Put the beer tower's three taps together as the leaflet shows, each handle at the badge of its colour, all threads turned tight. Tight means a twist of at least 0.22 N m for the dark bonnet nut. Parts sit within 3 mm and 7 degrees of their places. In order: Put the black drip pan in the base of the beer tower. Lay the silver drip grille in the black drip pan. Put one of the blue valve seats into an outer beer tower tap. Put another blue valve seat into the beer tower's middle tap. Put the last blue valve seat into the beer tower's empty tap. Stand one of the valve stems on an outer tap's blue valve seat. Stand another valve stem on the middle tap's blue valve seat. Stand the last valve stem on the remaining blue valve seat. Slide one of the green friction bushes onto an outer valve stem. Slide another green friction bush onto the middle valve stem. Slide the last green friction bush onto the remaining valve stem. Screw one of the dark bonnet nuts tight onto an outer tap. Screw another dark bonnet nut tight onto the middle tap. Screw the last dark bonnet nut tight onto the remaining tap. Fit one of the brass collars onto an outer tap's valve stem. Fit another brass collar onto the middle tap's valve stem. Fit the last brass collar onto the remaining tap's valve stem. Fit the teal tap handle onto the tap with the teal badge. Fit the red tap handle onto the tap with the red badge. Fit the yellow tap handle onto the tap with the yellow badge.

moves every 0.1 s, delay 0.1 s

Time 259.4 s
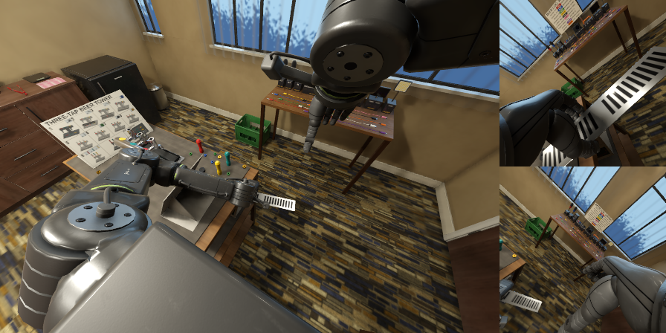C551 R529553315500600500550500587081t513490603i518589604m503590605r489590602l476588586e569489242 L501655337500600501471500404037t513489604i518438606m503440605r489437603l477444592e422589321

hold
hold
L500498499500500499500 B496501500
B485502500
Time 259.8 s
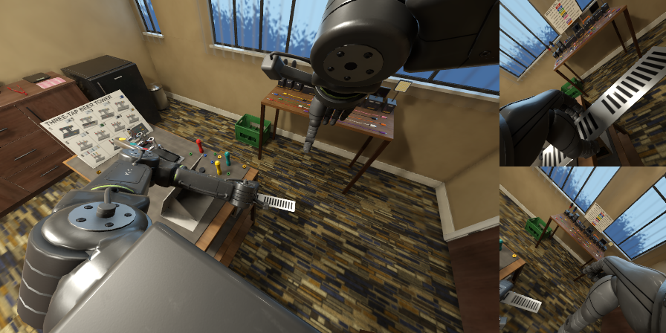C551 R529553315500600499550501587081t513490603i518589604m503590605r489590602l476588586e569488242 L500655337500600500471500404037t513489604i518438606m503440605r489437603l477444592e421589321

B470504501
B457506501
B449508501
B447508501
